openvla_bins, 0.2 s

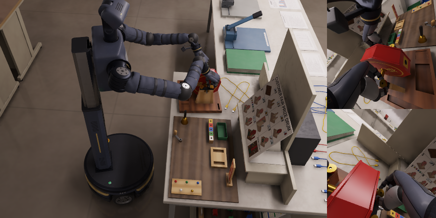R 310 -146 2019, -2 69 73, 100 9 -5, 9, tips 15 29 124, 16 62 125, 7 44 64, -10 41 57, -21 41 52. L 242 -255 2122, -3 68 73, -66 -56 50, 10, tips 16 -29 124, 16 -63 126, 6 -44 64, -10 -41 57, -22 -41 52. Base. Camera 1535, 2 -69 -73

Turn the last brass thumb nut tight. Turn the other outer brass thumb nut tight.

128 128 128 126 179 179 0 128 128 128 128 128 128 128 129 127 127 129 127 128 129 127 128 128 128 126 177 181 0 128 128 128 128 128 128 128 127 128 128 127 127 128 127 128 128 128 128
